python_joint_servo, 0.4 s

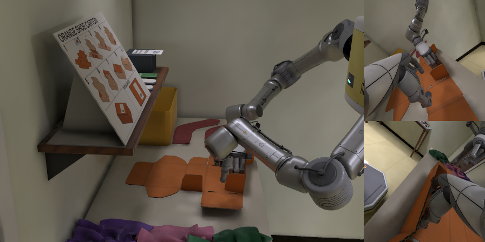R joints 24 54 -58 113 70 -45 -37, 459 -182 17, 2 2 -100, 9 100 2, 95, tips 10 -4 134, 25 109 136, 6 104 135, -11 109 131. L joints 37 34 -49 103 84 -59 -45, 531 11 117, -2 -23 -97, 12 97 -24, 38, tips 13 -14 128, 17 -89 129, 6 -47 80, -11 -43 71. Torso joints 850. Base. Camera 673 1338 803, 0 -94 -35, -100 -1 1
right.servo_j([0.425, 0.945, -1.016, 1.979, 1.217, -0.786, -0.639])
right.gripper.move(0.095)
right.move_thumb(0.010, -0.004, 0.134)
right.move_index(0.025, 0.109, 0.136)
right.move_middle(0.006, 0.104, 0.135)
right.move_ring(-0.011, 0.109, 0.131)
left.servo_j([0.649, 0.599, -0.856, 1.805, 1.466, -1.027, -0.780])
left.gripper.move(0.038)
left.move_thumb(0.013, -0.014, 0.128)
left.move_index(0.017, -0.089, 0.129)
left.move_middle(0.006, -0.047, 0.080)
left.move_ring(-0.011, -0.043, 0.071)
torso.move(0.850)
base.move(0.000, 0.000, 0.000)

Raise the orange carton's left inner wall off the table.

right.servo_j([0.426, 0.923, -1.037, 1.939, 1.198, -0.805, -0.631])
right.gripper.move(0.079)
right.move_thumb(0.011, 0.002, 0.135)
right.move_middle(0.006, 0.097, 0.138)
right.move_ring(-0.011, 0.110, 0.131)
left.servo_j([0.585, 0.677, -0.801, 1.698, 1.603, -1.055, -1.018])
left.gripper.move(0.039)
left.move_thumb(0.013, -0.013, 0.128)
torso.move(0.849)
